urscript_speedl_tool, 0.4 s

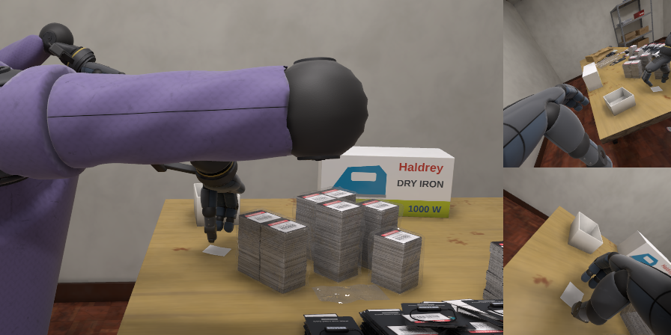R -53 284 820, -1 100 0, 31 0 95, 36, tips 17 14 106, 26 66 107, 7 66 107. L -292 113 1109, 22 94 -26, -96 16 -21, 83, tips 17 11 104, 26 -92 107, 7 -92 107. Camera 326, 0 21 98, 100 -1 0

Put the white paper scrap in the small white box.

speedl(in_tool([0.000, 0.006, 0.069, 0.02, -0.01, 0.00]), a=5) # right
rq_move(173) # right
set_thumb([0.000, 0.016, 0.000]) # right
set_index([0.000, -0.013, 0.000]) # right
set_middle([0.000, -0.013, 0.000]) # right
speedl(in_tool([0.000, 0.000, 0.000, 0.00, 0.00, 0.00]), a=5) # left
rq_move(0) # left
set_thumb([0.000, 0.000, 0.000]) # left
set_index([0.000, 0.000, 0.000]) # left
set_middle([0.000, 0.000, 0.000]) # left
